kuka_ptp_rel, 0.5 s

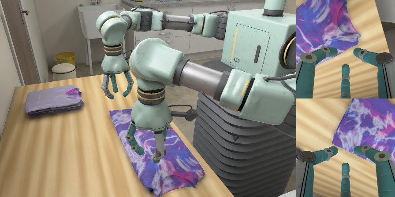R joints 96 23 -88 80 -125 118 107, 564 -117 112, -1 0 -100, 0 100 0, 39, tips 0 -27 147, 24 14 147, -24 14 147. L joints 92 35 -81 83 -133 125 94, 563 220 112, -1 0 -100, 0 100 0, 38, tips 0 27 146, 24 -14 146, -24 -14 146. Torso joints 263. Base. Camera 731 632 509, -31 -82 -49, -93 36 0

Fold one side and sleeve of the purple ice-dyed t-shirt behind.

R: PTP_REL {A1 -2.36, A2 -0.88, A3 -1.92, A4 -7.54, A5 1.17, A6 -1.23, A7 -6.12}
R: GRIP(17.1)
R: SET_thumb({thumb_x 0.0, thumb_y 9.6, thumb_z -3.0})
R: SET_index({index_x -11.5, index_y -6.2, index_z -4.2})
R: SET_middle({middle_x 11.0, middle_y -6.3, middle_z -4.2})
L: PTP_REL {A1 -2.05, A2 -1.00, A3 -1.96, A4 -7.03, A5 0.74, A6 -1.74, A7 -5.06}
L: GRIP(24.0)
L: SET_thumb({thumb_x 0.0, thumb_y -5.7, thumb_z -1.3})
L: SET_index({index_x -6.8, index_y 4.3, index_z -2.4})
L: SET_middle({middle_x 7.7, middle_y 4.4, middle_z -1.9})
